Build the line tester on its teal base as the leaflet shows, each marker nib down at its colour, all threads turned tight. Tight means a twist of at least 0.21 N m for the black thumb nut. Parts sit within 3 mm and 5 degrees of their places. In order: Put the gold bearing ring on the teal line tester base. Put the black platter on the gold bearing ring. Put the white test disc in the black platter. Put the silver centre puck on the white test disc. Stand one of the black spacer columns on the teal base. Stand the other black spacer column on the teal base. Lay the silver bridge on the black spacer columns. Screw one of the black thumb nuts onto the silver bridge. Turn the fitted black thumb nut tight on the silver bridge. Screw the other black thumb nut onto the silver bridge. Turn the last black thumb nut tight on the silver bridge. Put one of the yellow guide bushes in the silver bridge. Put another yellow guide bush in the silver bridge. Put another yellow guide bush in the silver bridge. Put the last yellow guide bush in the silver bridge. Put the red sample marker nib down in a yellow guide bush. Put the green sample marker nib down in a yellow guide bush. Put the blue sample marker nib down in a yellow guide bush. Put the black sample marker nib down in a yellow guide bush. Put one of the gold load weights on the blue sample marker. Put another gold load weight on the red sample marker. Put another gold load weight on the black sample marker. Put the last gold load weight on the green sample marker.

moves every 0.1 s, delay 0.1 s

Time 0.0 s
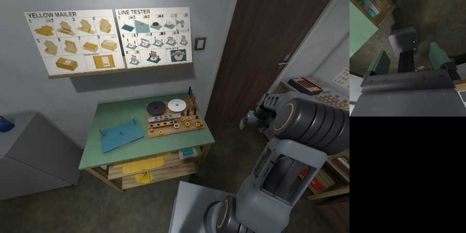C548 R608641355501600500598499478094e570550291

hold
B500500502
B500500507
B500500516
B500500525
R499500500 B500500532
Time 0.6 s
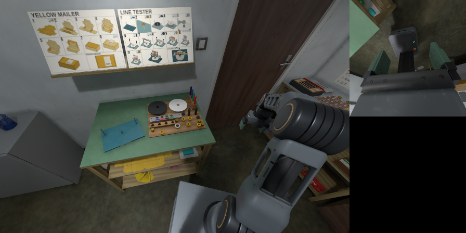C548 R608641355501600500598499478094e570550291

B500500539
B500500545
B500500552
R499500501 B500500558
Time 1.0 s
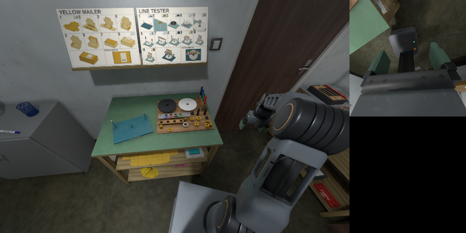C548 R608641355501600500598499478094e570550291

B500500564
B500500568
B501500573
B501500577
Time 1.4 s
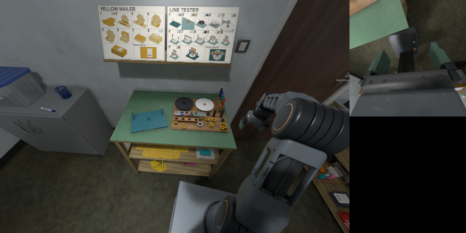C548 R608641355501600500598499478094e570550291

B500500581
B500500584
B500500586
B500500587
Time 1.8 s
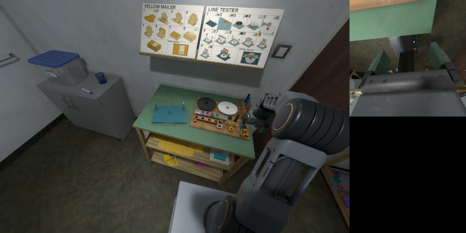C548 R608641355501600500598499478094e570550291

B500500587
B500500587
B500500586
B500500585
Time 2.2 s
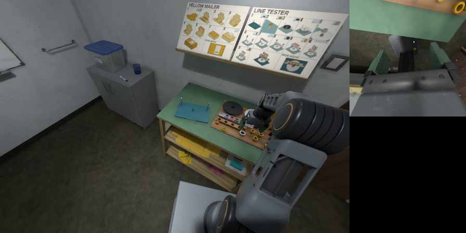C548 R608641355501600500598499478094e570550291

B501500582
B501500579
B500500575
B500500571
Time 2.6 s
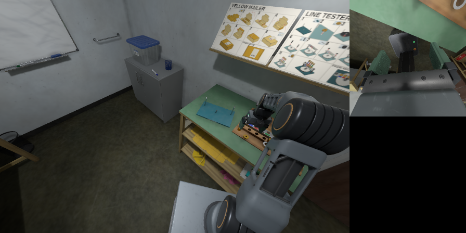C548 R608641355501600500598499478094e570550291

B500500566
B500500560
B500500554
B500500547
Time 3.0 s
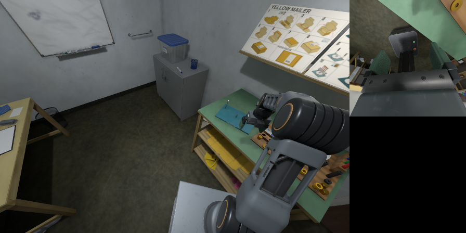C548 R608641355501600500598499478094e570550291

R501500500 B500500540
B500500533
B500500526
B500500519
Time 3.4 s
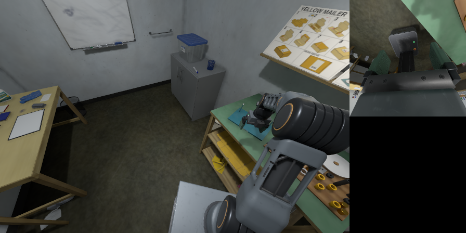C548 R608641355501600500598499478094e570550291

B500500511
R501500499 B501500502
B503500492
B507500482
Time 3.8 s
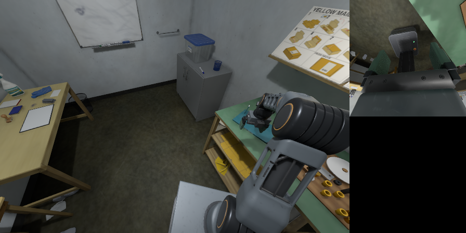C548 R608641355501600500598499478094e570550291

B511500471
R501500500 B515499461
B518499451
B522499444
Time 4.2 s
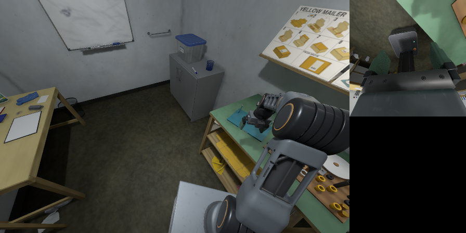C548 R608641355501600500598499478094e570550291

R501500500 B525498438
B527498431
B529498426
B531498423
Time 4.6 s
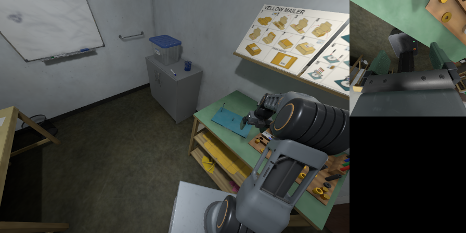C548 R609641354501600500598499478094e570550290

B532497418
B532497417
B533497418
B533497421
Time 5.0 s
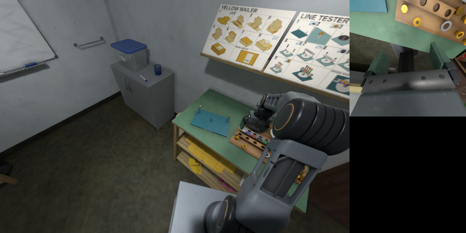C548 R609641355501600500598499478094e570550291

B531497422
B529498426
B528498431
B525498437
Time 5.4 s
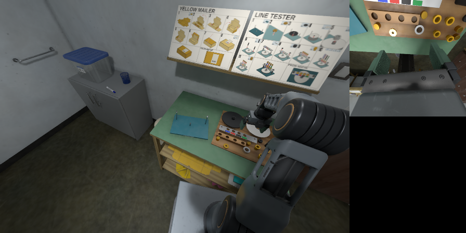C548 R609641355501600500598499478094e570550291

B522498443
B519499453
B515499462
R499500501 B511499471
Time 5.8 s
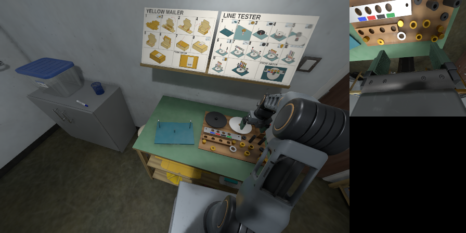C548 R609641355501600500598499478094e570550291

B508499479
B504499490
R499500501
hold
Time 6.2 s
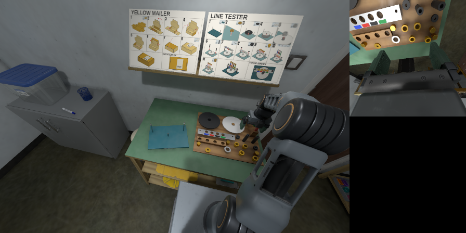C548 R608641355501600500598499478094e570550290

hold
hold
R494505499 B500500500
R487511497
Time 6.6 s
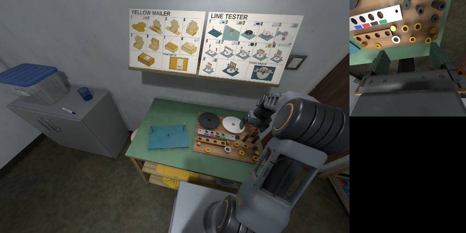C548 R608641355501600500598499478094e570550291

R475520496
R466527494500500500460
R460532493500500500460
R458534493500500500460
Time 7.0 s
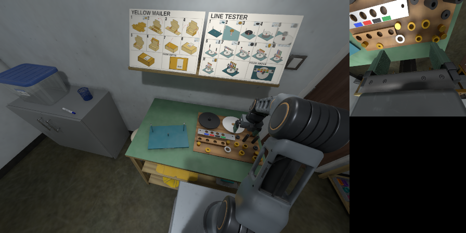C548 R599649353501600500598499478094e567550292

R457535493
R458534493
R458534492500500501463
R458534492
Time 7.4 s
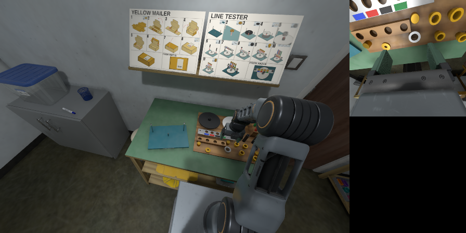C548 R581663351501600500598499478078e562551296

R459533493
R462531494
R471523495
R482515497
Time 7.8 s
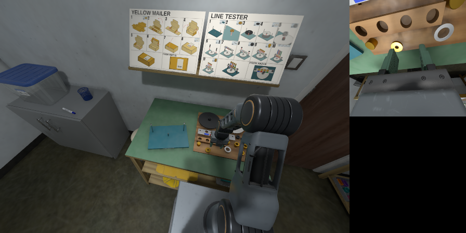C548 R564677348500600500598500478050e556556303

R492507498
R497502499
hold
hold
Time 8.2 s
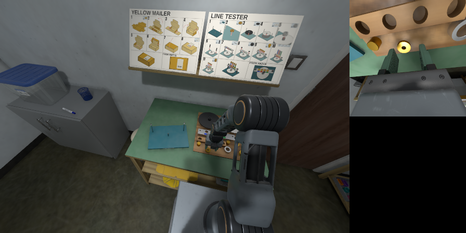C548 R559681347500600500598500478050e553558305

hold
R497504500
R494509500
R493515500
R494517500
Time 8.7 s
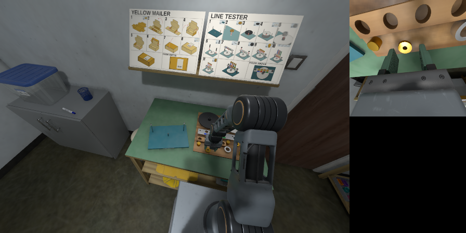C548 R557683347500600500598500478050e553559307

R496515499
R498511499
R500506500
hold
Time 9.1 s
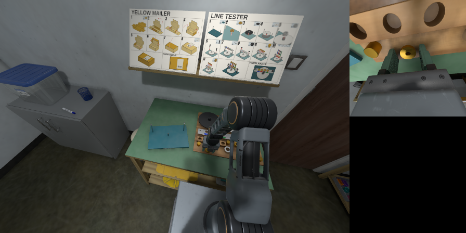C548 R555689347500600500598500478050e552563310

hold
R500500500499500500474
hold
R500500500500500500500
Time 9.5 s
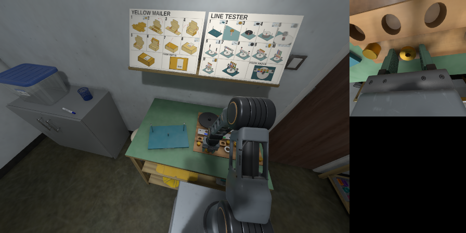C548 R556690347500600500598500478050e552563311

hold
hold
hold
hold
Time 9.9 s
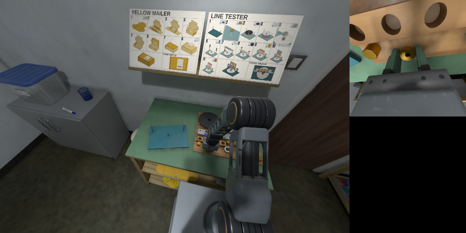C548 R555690347500600500598500478035e552563311

hold
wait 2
R500493500
R499484500
R494475502
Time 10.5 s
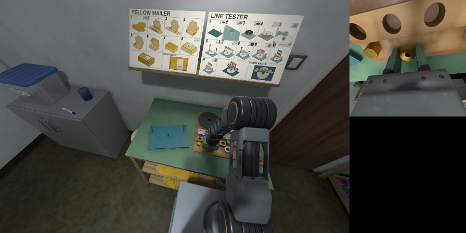C548 R555688347500600500598500478035e552563310

R486472506
R473479511
R461489516
R454496519500499500500
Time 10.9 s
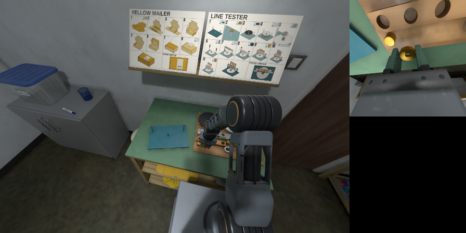C548 R547678350500600500598500478035e548557305

R451498520
R451500520500499500500
R450500521
R450500521500499501500
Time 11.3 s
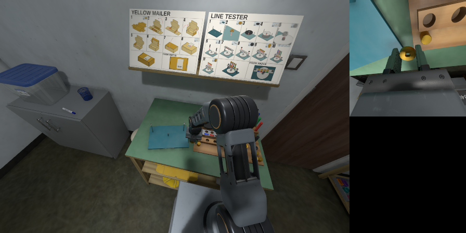C548 R527678358501600500598499479035e538560307

R451499520500499501500
R451499520
R451500520500499500500
R452500520
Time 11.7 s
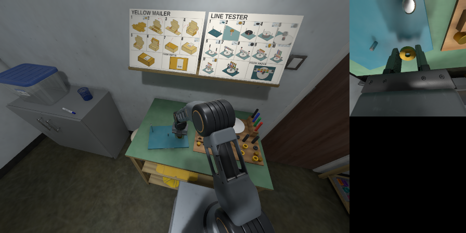C548 R506677367500600500598500480035e527567311

R456500518501499501500
R467499514501499501500
R479500509
R490500504
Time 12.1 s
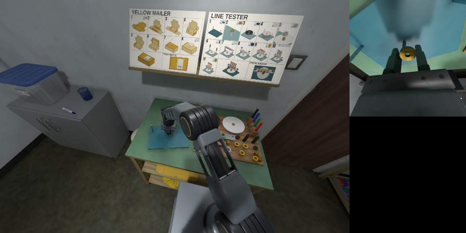C548 R490677374500600500598500482035e519575313

R497500501
hold
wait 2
R501502500
R501504500
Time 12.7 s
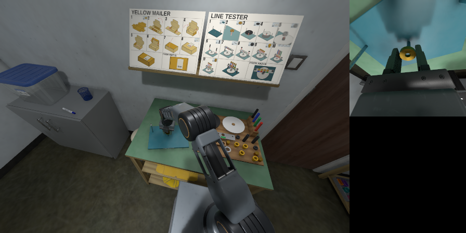C548 R488677375500600500598500482035e517576313

R501507500
R501507500
R501506500
R501503501
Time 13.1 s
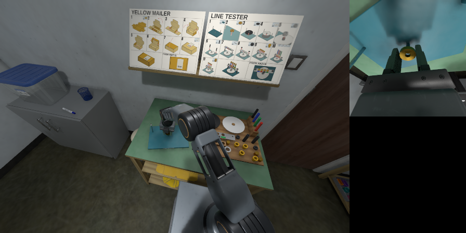C548 R488680374500600500598500482035e517578314

R500502501
hold
hold
hold
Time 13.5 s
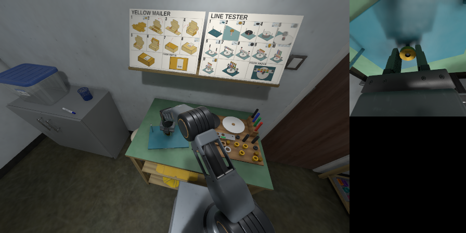C548 R489681375500600500598500482035e517579315

R500503501500500500500
R500507501
R500513501
R500517501
R500514501
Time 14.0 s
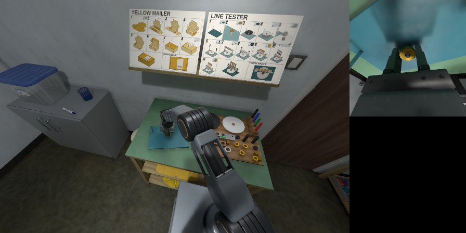C548 R489684375500600500598500482035e516581316

R500507501
hold
hold
R500501501500500500512
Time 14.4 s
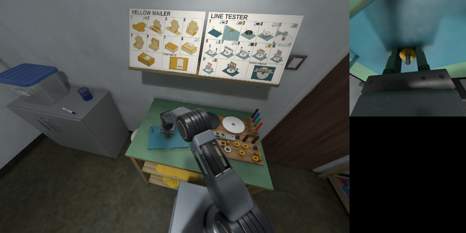C548 R489688375500600500598500482035e516583317

hold
hold
hold
hold
hold
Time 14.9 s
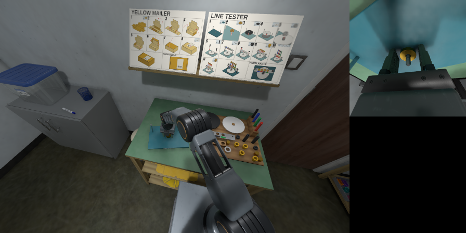C548 R489688375500600500598500482047e516583317

hold
hold
R500492499
R502485499
R511479497
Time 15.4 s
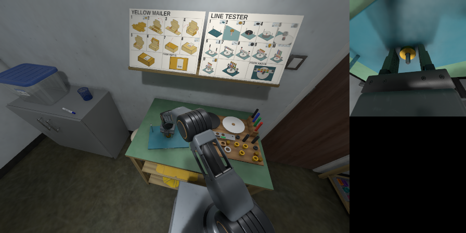C548 R489686375500600500598500482047e516583316

R522479494500501500500
R535484492500502500500
R545492491500502500500
R551497492500502500500
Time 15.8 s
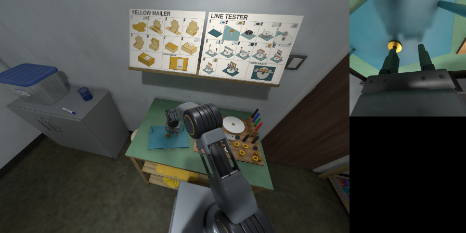C548 R500679372500600500598500480047e521574314

R553497495500502500500
R553498499500502500500
R552498504500503499500
R551497510500503499500
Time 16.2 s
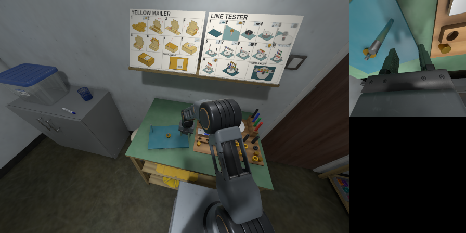C548 R522678371499600500597501477047e533567313

R550497515499503500500
R548498521499503500500
R545498526500503500500
R542498531
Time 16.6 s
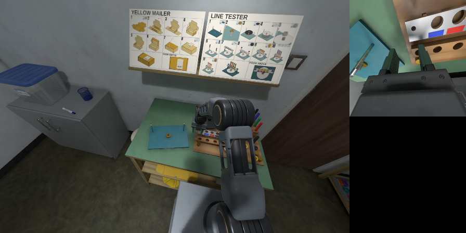C548 R543677378500600500596500473047e543569315

R539497535501502499500
R536498539500503499500
R533498542500503500500
R529498543
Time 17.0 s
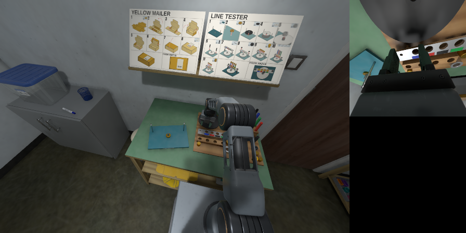C548 R559676393500600499595500469047e552578321

R525498541501502500500
R517499532
R511500521
R505499510
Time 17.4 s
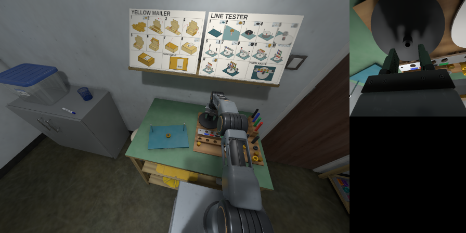C548 R568675407500600500594500467047e557597327

hold
hold
hold
hold
R500505500
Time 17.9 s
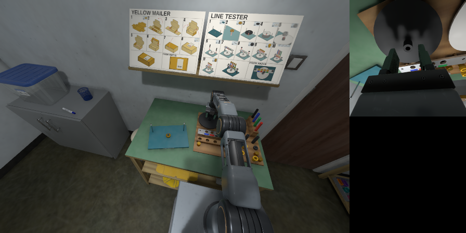C548 R569675409500600500594500467047e558602328

R500510501
R501516501
R501518500
R500516499
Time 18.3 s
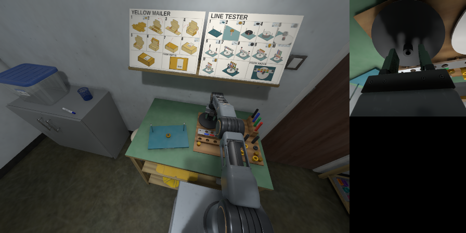C548 R569680409500600500594500467047e558605329

R500510500
R500505501
hold
R500500500
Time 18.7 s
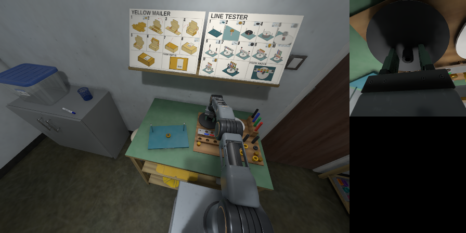C548 R569684409500600500594500467047e558609329

R500500500500500500465
R500500500
hold
hold
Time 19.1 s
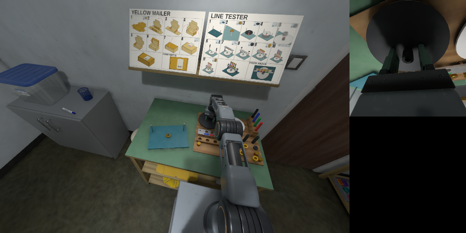C548 R569684409500600500594500467046e558609329

hold
hold
hold
hold
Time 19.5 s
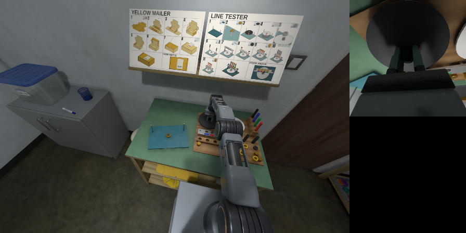C548 R569684409500600500594500467024e558609329

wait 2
R500492500
R499483500
R496470498
R490462495
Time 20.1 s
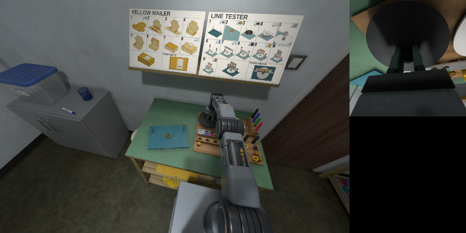C548 R569679409500600500594500467023e558606329

R477463490
R465471485
R457478481499501500500
R454479480
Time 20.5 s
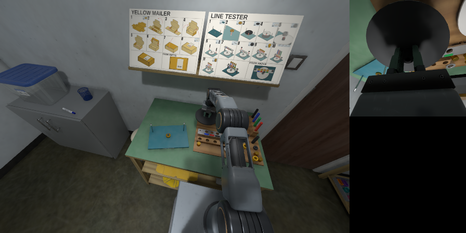C548 R558666404500600500594500467023e553589325

R453481479
R452481479500500500500
R452481479
R452481479
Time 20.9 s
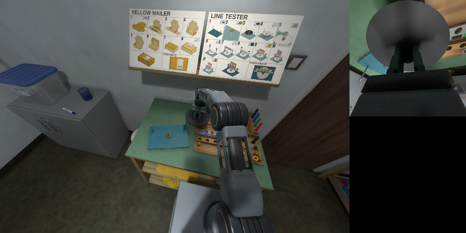C548 R538658396500600500594500466023e544575319

R452482479
R452482480
R453481480
R453481480500501500500
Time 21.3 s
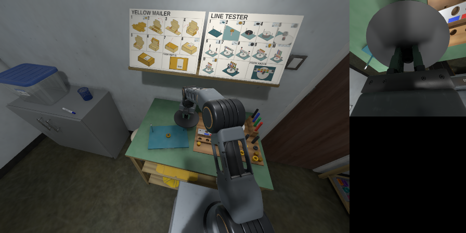C548 R518651387500600500594500466023e535567313

R453481479
R453483480
R457487481
R463494484
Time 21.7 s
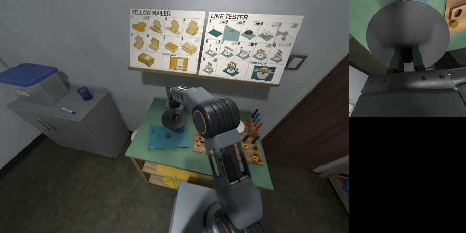C548 R498644379500600501594500465023e527562306

R475507489
R487522494
R496532498
R499536500
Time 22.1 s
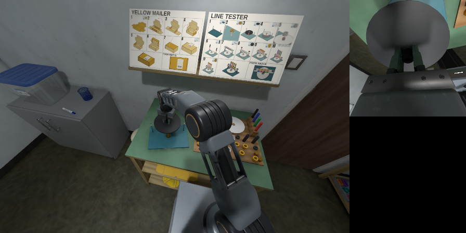C548 R488649375500600500594500465023e522563305

R500537500
R501538500
R501536500
R501533500
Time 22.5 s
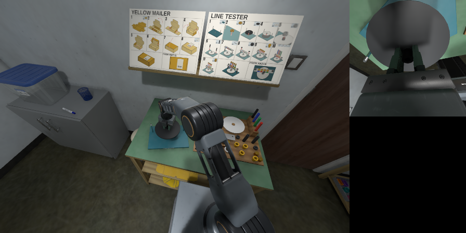C548 R488665375500600500594500465023e519569309

R500525499
R500515499
R500506500
hold
